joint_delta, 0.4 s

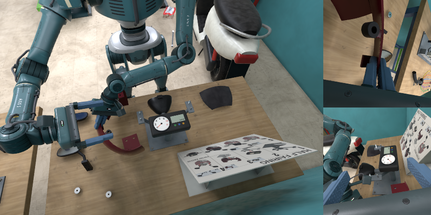R joints 47 40 -27 73 -60 93 -74, 509 -193 345, -11 94 -32, 99 12 -1, 110. L joints 53 -10 -83 73 -151 51 101, 435 -264 163, 39 -59 -70, 6 -75 66, 5. Torso joints 481. Base. Camera 749 -83 786, -45 15 -88, 29 96 1

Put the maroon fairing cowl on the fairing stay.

R500500500501500500500500 L530557478666579537442495
